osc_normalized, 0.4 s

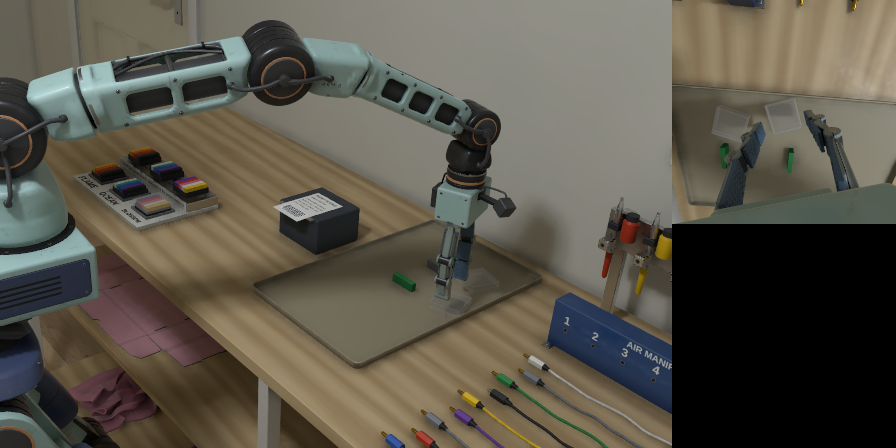R 688 -191 821, 1 -1 -100, -91 -41 0, 68. Base. Camera -224 -1047 1533, 54 71 -45, 81 -58 6

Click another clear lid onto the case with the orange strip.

[0.003, -0.008, -0.138, 0.000, 0.000, 0.000, 0.01, 0.000, 0.000, 0.000]
